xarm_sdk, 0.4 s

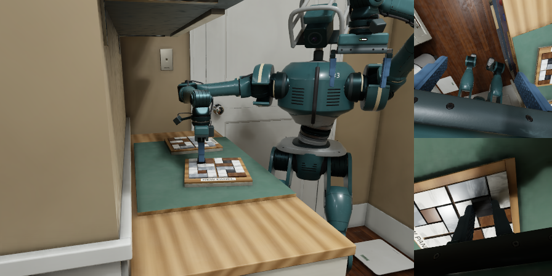R 393 -372 57, 0 0 -100, -93 -38 0, 28. L 480 96 335, 0 0 -100, 0 -100 0, 110. Base. Camera 1366 -12 398, -91 -32 -25, -33 95 -1
right.set_servo_cartesian([393.4, -372.2, 56.6, 179.9, -0.2, -67.9])
right.set_gripper_position(215)
left.set_servo_cartesian([480.4, 96.2, 335.3, -180.0, 0.0, 0.0])
left.set_gripper_position(850)
base.move(0.0, 0.0, 0.0)

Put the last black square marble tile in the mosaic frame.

right.set_servo_cartesian([393.2, -372.3, 49.4, 179.9, -0.2, -67.9])
right.set_gripper_position(169)
left.set_servo_cartesian([480.3, 96.2, 335.3, -180.0, 0.0, 0.0])
